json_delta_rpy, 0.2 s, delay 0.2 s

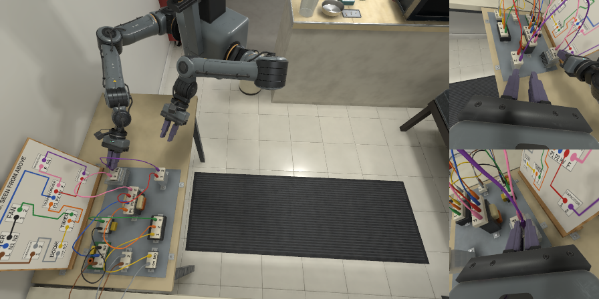R 742 71 125, 78 29 -56, 34 -94 0, 10. L 519 212 224, 77 8 -64, 21 -97 13, 23. Base. Camera 703 669 986, -33 -28 -90, -63 77 -1

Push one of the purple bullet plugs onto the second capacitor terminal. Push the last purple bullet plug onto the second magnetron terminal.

{"right": {"position": {"x": -2.3, "y": -1.0, "z": -5.4}, "grip": 0.00}}
